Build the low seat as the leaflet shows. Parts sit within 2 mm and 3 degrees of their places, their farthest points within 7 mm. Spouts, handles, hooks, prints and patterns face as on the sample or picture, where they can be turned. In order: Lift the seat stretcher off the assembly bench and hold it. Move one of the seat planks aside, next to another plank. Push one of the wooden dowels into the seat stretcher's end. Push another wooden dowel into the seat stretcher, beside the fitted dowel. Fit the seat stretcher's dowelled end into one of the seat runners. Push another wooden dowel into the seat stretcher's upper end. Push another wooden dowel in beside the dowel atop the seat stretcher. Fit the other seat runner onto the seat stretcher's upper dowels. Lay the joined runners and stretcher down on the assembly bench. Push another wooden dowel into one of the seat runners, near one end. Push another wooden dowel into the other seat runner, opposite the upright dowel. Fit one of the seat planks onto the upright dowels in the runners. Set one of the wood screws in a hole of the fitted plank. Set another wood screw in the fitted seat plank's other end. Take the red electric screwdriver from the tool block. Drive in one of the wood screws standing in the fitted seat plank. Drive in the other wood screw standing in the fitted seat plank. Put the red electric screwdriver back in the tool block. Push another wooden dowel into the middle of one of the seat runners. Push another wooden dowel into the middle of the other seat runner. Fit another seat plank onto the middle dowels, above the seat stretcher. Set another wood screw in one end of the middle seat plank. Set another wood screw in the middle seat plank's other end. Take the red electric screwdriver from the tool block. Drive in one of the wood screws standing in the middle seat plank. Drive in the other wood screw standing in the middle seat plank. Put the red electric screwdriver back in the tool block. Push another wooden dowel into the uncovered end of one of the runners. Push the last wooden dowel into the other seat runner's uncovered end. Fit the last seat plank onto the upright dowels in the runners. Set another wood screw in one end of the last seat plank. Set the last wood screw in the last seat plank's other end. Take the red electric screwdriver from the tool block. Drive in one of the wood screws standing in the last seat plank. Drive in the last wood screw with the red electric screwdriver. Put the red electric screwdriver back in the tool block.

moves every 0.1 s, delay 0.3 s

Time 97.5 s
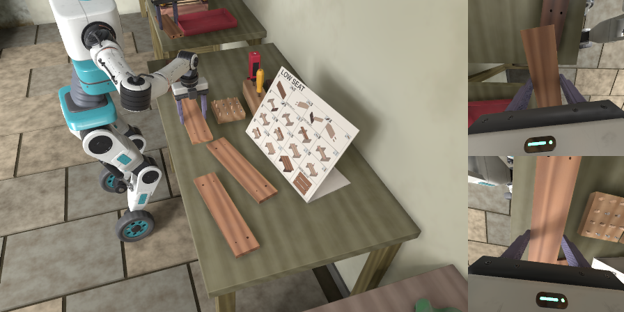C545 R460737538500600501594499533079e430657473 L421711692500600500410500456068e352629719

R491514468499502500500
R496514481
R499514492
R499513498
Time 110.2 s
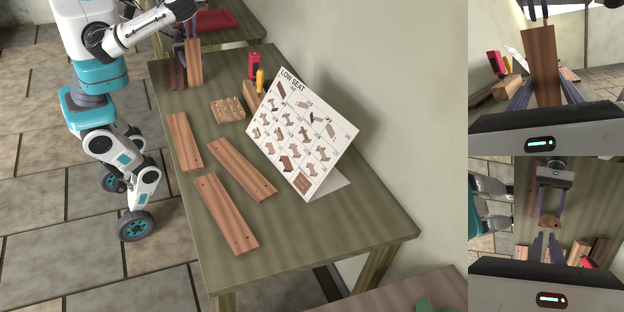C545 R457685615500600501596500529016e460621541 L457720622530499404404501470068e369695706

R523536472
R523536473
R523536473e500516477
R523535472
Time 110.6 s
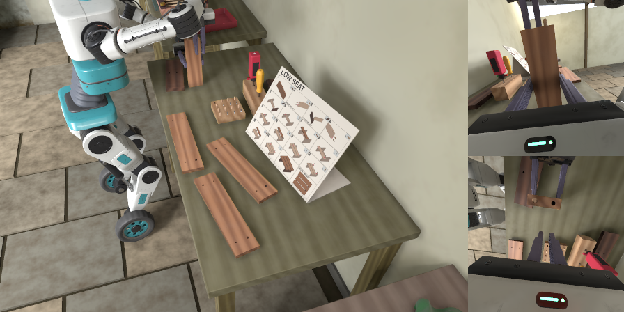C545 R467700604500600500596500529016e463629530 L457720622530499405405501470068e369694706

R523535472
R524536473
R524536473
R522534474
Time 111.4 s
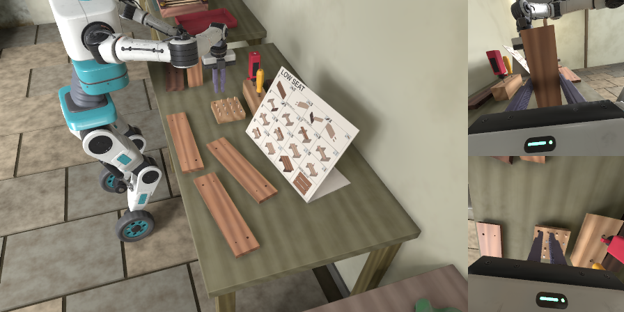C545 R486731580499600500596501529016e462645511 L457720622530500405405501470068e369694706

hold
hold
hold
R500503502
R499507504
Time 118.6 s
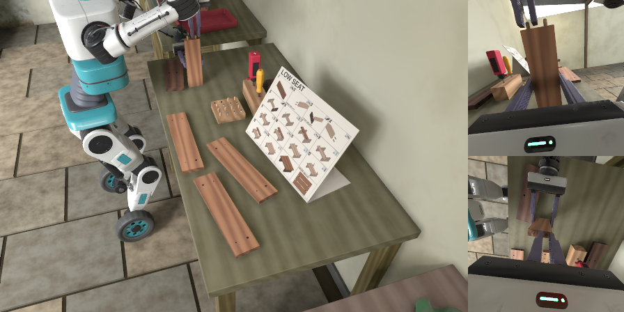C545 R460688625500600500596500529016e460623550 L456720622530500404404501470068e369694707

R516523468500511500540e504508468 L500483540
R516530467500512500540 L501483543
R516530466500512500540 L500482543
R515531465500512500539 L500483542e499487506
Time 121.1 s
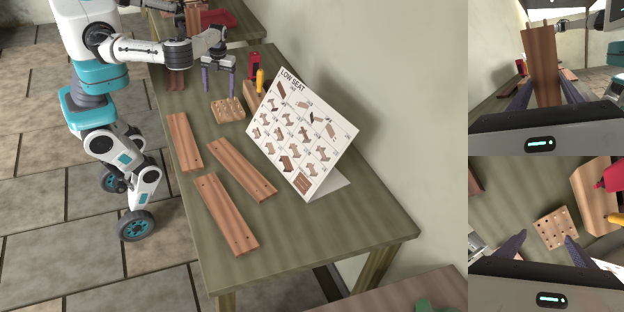C545 R486727574500600500594500466101e459643504 L454704665532500405405500468068e363682715

B507501566
B508501571
B508501574
L500499500 B508500575
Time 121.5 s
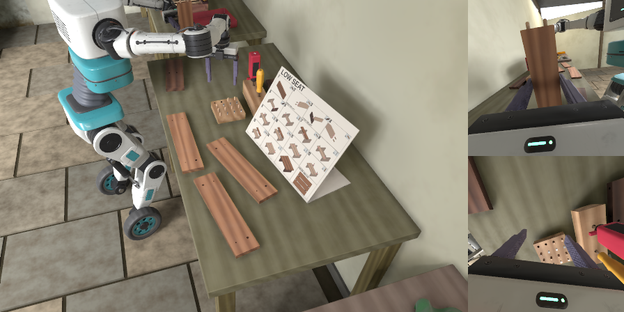C545 R489727594500600500598500479101e472643522 L445704679545500410410500455068e347682717

R500500500 B508500572
B508500567
B507501560
B506501551
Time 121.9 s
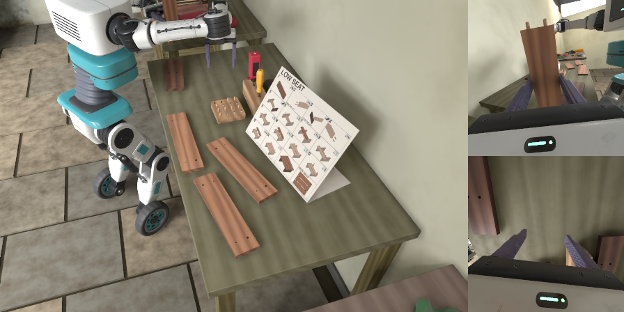C545 R486727630500600500600500505101e487643553 L422704702566500425425500434068e321682714

B505500540
R501500499 B503500528
B501500515
R501499498 L501499499
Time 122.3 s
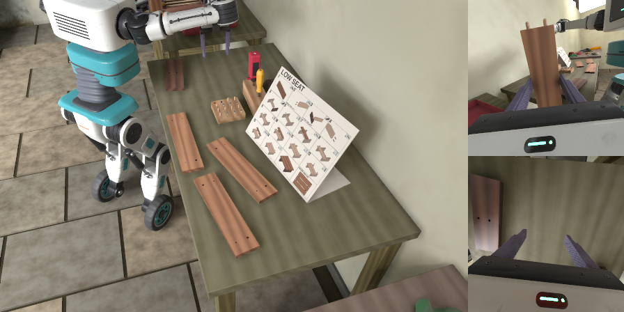C545 R479727655500600500598500522101e494643580 L404704714578500437437500422068e300682708

hold
R500500500
hold
L500500500
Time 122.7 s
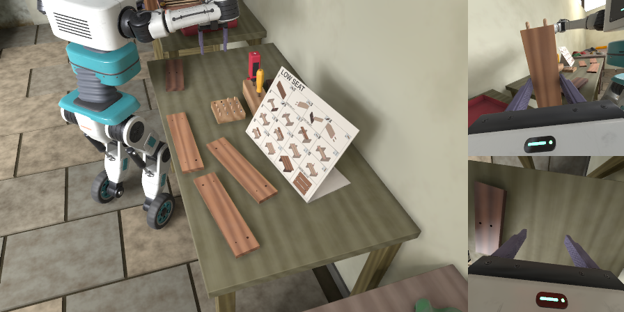C545 R477726659500600500597500526101e495643588 L399704716580500440440500420068e295682705

hold
hold
R510501499
R523501497
R536502495
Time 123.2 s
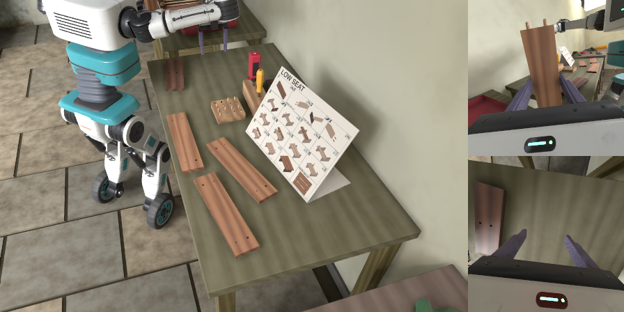C545 R477726659500600500597500526101e495643588 L400704716580500440440500420068e295682705

R545503494
R548503492
R548503489
R547503487
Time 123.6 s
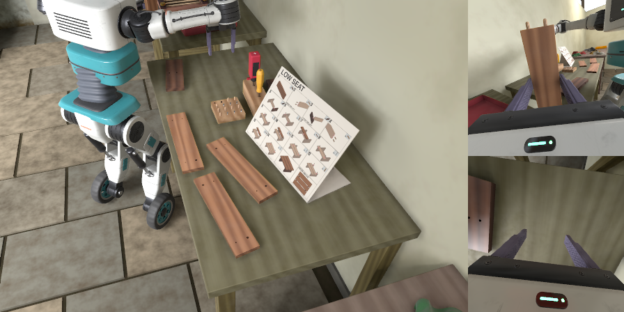C545 R489727658500600500597500526101e495644585 L400704716580500440440500420068e295682705

R547504484500501499500e500501491
R545504480
R544503477
R541504473
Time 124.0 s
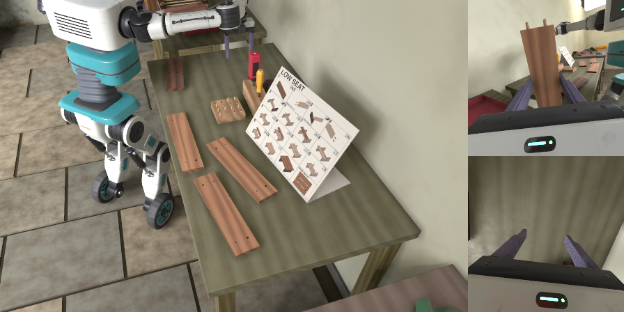C545 R510729653499600500597501526101e496647580 L400704716580500440440500420068e295682705

R539504470
R536503467
R534503465
R532504463
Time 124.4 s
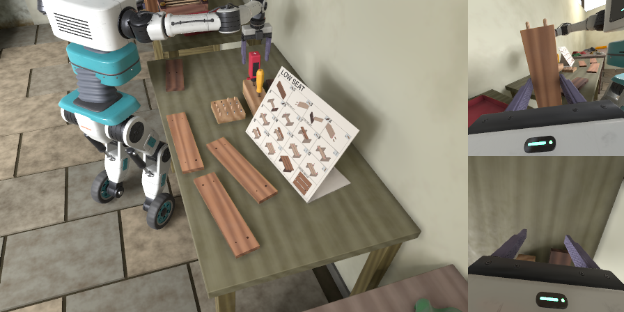C545 R529730642499600500597500525101e496649576 L400704716580500440440500420068e295682705

R529504460
R526503458
R524503458
R522503457499501500500e496502485
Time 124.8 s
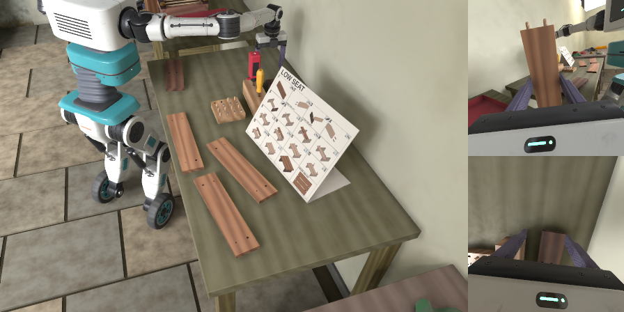C545 R543732626500600500597500525101e496651570 L400704716580500440440500420068e295682705

R519503457e496500486
R514502467
R509502480
R504501491
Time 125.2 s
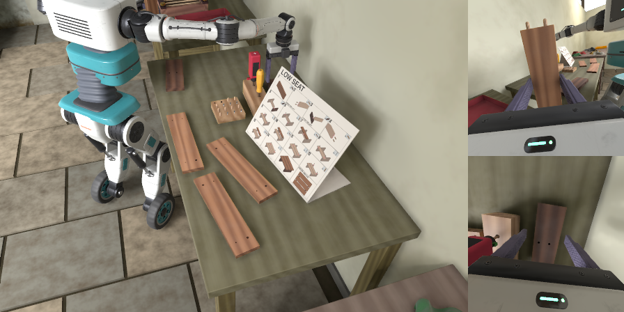C545 R554733607499600500597501524101e495653563 L400704716580500440440500420068e295682705

R501500497500500499500
hold
hold
hold
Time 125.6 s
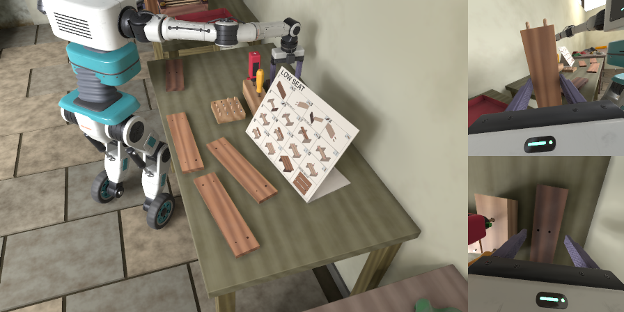C545 R557734599500600500597501524101e494654560 L400704716580500440440500420068e295682705

R500508500
R500517500
R500524499
R500527499
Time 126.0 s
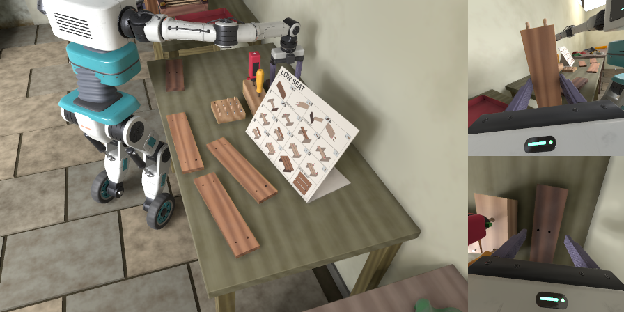C545 R557734599500600500597500524101e494654559 L400704716580500440440500420068e295682705

R500526499
R500521500
R499512501
hold
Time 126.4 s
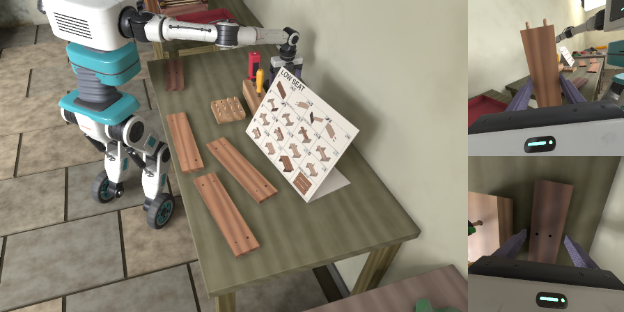C545 R557745599500600500597500524101e495656562 L400704716580500440440500420068e295682705

hold
R501499499500500500470
hold
R500500500
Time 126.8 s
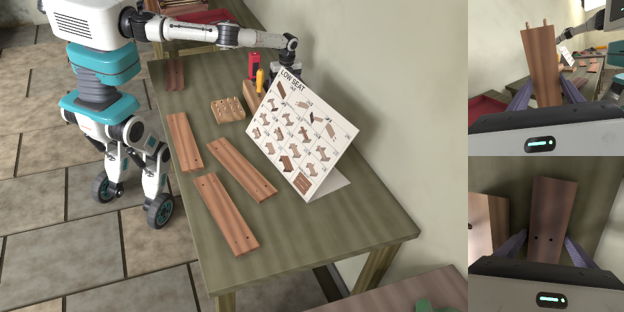C545 R557750599500600500597500524101e495657563 L400704716580500440440500420068e295682705

hold
hold
hold
hold
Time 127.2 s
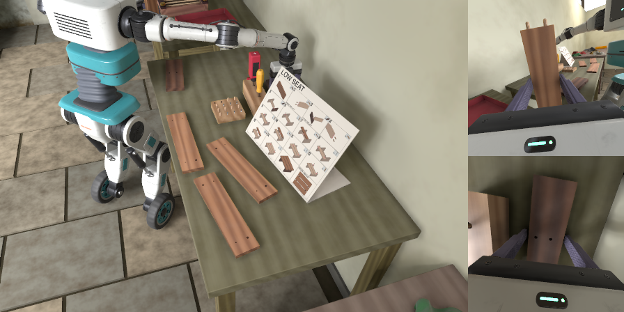C545 R557749599500600500597500524089e495657563 L400704716580500440440500420068e295682705

hold
R500491500
R499480502500501500500
R497470512500504500500
R494464522500508500500
R492464533500511500500
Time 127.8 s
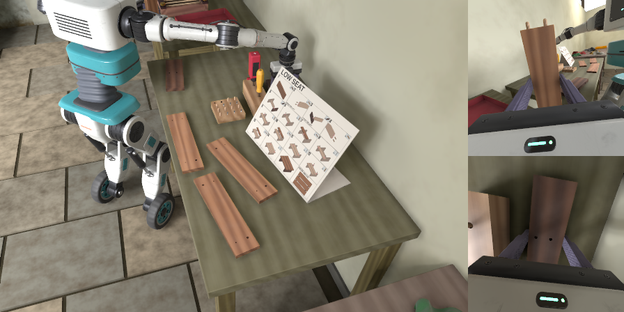C545 R557749599500600500597500524085e495657563 L400704716580500440440500420068e295682705

R490466539500513500500
R489468542500514500500e503485523
R489468542500515500500
R488470542501515500500
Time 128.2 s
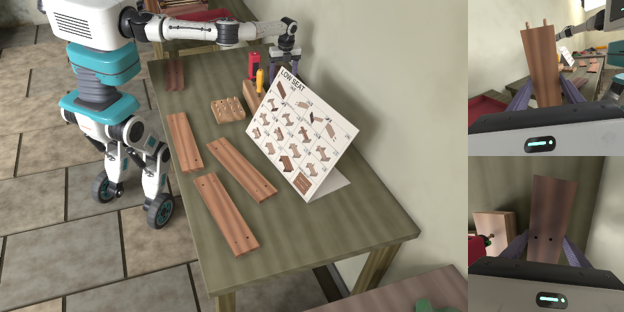C545 R555734607500600500599500513085e495653563 L400704716580500440440500420068e295682705

R486475542501515500500
R484481542500517500500
R481487542500518500500
R480492542500518500500
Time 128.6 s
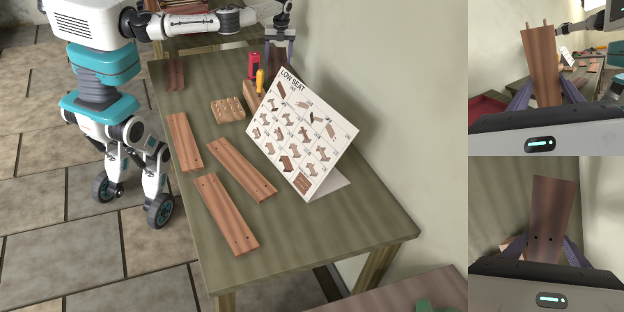C545 R550721626500600500600500490085e496647574 L400704716580500440440500420068e295682705

R479494541501518500500
R476493542501519500500
R472493543500519500500
R473493537500518500500
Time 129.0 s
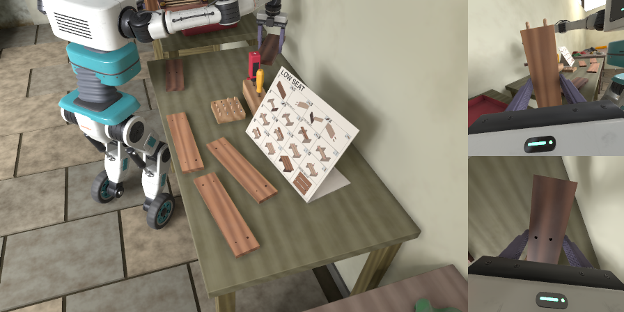C545 R543715642500600499595500467085e495644586 L400704716580500440440500420068e295682705

R474494529501518500500
R473494527501518500500e494492515
R471493528500518500500e492491519
R469493528500519500500e492492518
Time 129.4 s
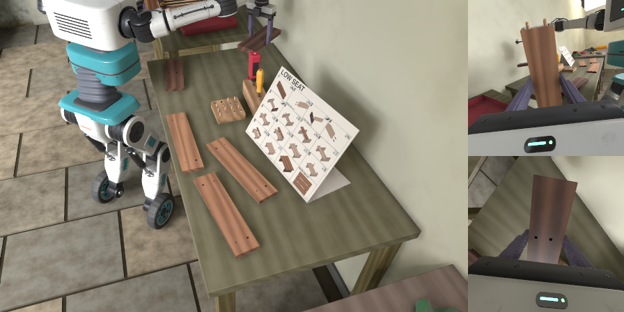C545 R531712663500600499579499439085e493642598 L400704716580500440440500420068e295682705

R467494526500519500500
R465493523500518500500
R463493521500518501500
R463493519501519501500
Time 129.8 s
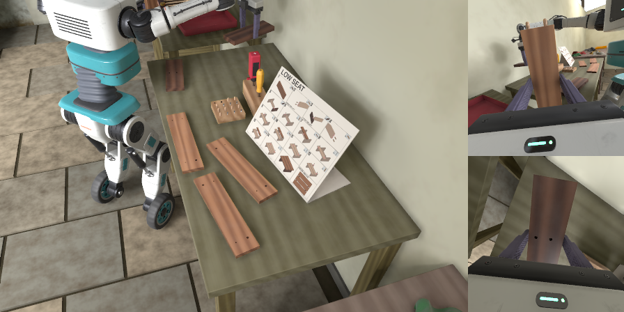C545 R518710675500600500559500419085e490639605 L400704716580500440440500420068e295682705

R462493518500519500500
R460493516500518500500
R458493515500518500500
R457493512500519501500
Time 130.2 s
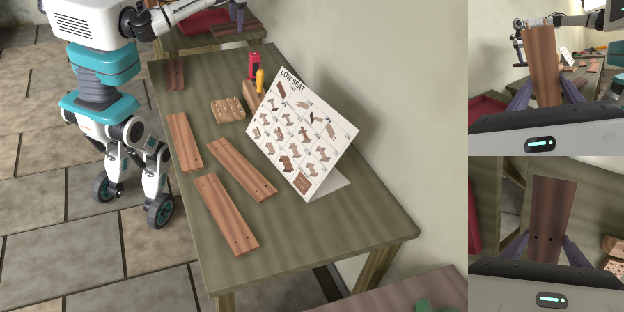C545 R502708684500600500534500406085e486636611 L400704716580500440440500420068e295682705

R455494509500519501500e490488509
R454494508500519500500e488486509
R453493507500518500500e487487511
R452493505500518501500
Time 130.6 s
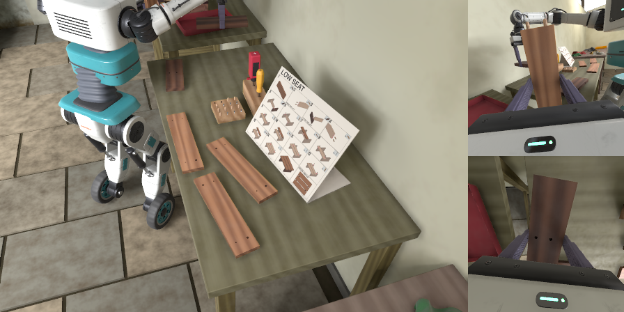C545 R484705691500600500506500400085e482632616 L400704716580500440440500420068e295682705

R451493503500519501500
R450493500500519500500
R448493498500518500500
R447494497500518501500
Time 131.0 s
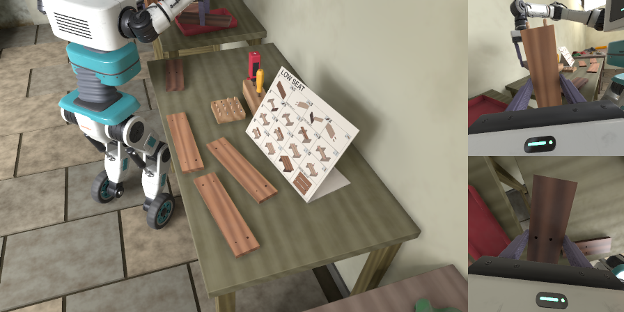C545 R463703694500600500478500403085e477627620 L400704716580500440440500420068e295682705

R449494497500517501500
R462495498500513500500
R476496499500508500500
R489498499500504501500
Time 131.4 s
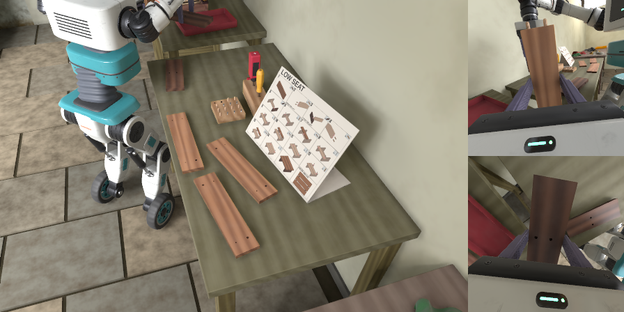C545 R443701694500600500454500411085e470621625 L400704716580500440440500420068e295682705

hold
hold
B500500499
B499500493
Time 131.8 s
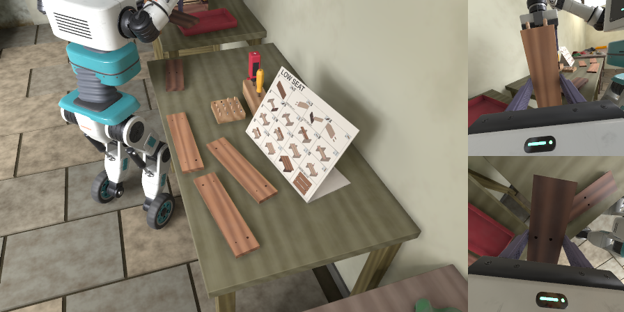C545 R429699693500600500440500420085e465618628 L400704716580500440440500420068e295682705

B498500482
B496500469
R501499499500501500500 L501499499 B494500456
L501499499 B493500446
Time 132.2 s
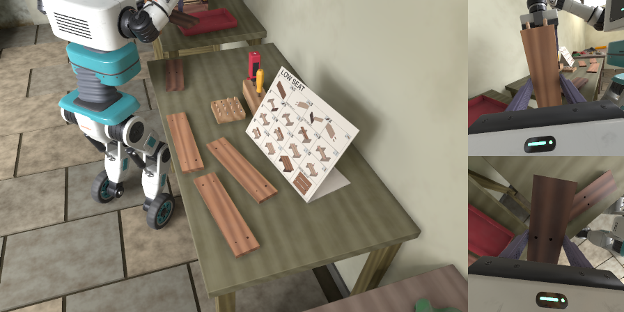C545 R429699693499600500439500421085e465618627 L400704715580500439439500420068e296682705

R501498498 L501499499 B492501438
B492501432
L500499499 B491501427
R500499500 B491500425
